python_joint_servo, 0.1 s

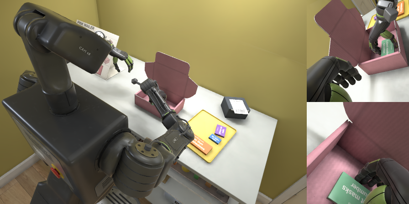R joints 57 0 -69 75 20 -81 64, 551 80 838, 0 1 -100, 100 3 0, 59, tips 15 11 125, 21 83 125, 4 86 125, -13 88 122, -27 90 109. L joints 59 55 -44 73 108 -75 -57, 550 318 967, 9 -19 -98, -43 88 -21, 52, tips 15 -13 124, 21 -80 125, 4 -80 125, -13 -81 122, -27 -83 109. Torso joints 410. Base. Camera -123 -347 1565, 62 41 -67, 59 -80 7
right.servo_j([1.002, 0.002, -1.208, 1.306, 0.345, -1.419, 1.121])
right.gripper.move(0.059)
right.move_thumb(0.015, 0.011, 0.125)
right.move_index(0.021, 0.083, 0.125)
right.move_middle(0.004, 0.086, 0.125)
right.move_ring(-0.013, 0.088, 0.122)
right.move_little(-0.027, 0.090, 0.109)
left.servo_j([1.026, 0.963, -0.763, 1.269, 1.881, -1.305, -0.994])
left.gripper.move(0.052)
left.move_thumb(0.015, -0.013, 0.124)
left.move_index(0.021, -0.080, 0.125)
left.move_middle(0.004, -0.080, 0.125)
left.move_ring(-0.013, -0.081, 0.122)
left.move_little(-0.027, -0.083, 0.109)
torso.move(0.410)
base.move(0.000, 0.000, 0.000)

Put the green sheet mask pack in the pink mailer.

right.servo_j([1.053, 0.006, -1.162, 1.371, 0.383, -1.514, 1.098])
right.gripper.move(0.054)
right.move_thumb(0.015, 0.014, 0.124)
right.move_index(0.021, 0.082, 0.125)
right.move_middle(0.004, 0.084, 0.125)
right.move_ring(-0.013, 0.083, 0.122)
right.move_little(-0.027, 0.085, 0.109)
left.servo_j([1.025, 0.965, -0.762, 1.273, 1.881, -1.305, -0.992])
left.move_ring(-0.012, -0.081, 0.122)
